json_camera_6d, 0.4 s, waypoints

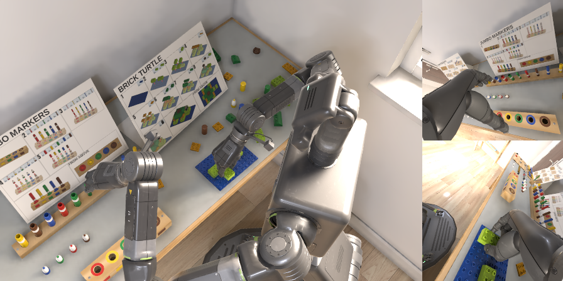R 54 102 1588, -3 53 85, -72 57 -39, 14, tips 15 28 124, 15 68 125, 7 45 63, -10 43 56, -22 42 51. L -253 121 1237, -3 53 85, 95 29 -14, 96, tips 15 12 123, 21 -106 124, 4 -106 125, -13 -107 122, -28 -104 102. Base. Camera 1455, 4 -53 -85
{"right": {"position": [0.054, 0.102, 1.588], "rotation": [0.692, 0.620, -0.369, -0.721, 0.575, -0.387], "gripper": 0.014, "thumb": [0.015, 0.028, 0.124], "index": [0.015, 0.068, 0.125], "middle": [0.007, 0.045, 0.063], "ring": [-0.010, 0.043, 0.056], "little": [-0.022, 0.042, 0.051]}, "left": {"position": [-0.253, 0.121, 1.237], "rotation": [0.316, -0.797, 0.515, 0.948, 0.285, -0.141], "gripper": 0.096, "thumb": [0.015, 0.012, 0.123], "index": [0.021, -0.106, 0.124], "middle": [0.004, -0.106, 0.125], "ring": [-0.013, -0.107, 0.122], "little": [-0.028, -0.104, 0.102]}, "base": [0.000, 0.000, 0.000]}

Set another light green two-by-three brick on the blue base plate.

{"right": {"position": [0.054, 0.104, 1.588], "rotation": [0.690, 0.620, -0.373, -0.723, 0.573, -0.386], "gripper": 0.000, "thumb": [0.018, 0.058, 0.113], "index": [0.019, 0.040, 0.114], "middle": [0.007, 0.045, 0.063], "ring": [-0.010, 0.043, 0.056], "little": [-0.022, 0.042, 0.050]}, "left": {"position": [-0.253, 0.121, 1.236], "rotation": [0.316, -0.797, 0.514, 0.948, 0.285, -0.140], "gripper": 0.096, "thumb": [0.015, 0.012, 0.123], "index": [0.021, -0.106, 0.124], "middle": [0.004, -0.106, 0.125], "ring": [-0.013, -0.107, 0.122], "little": [-0.028, -0.104, 0.102]}, "base": [0.000, 0.000, 0.000]}
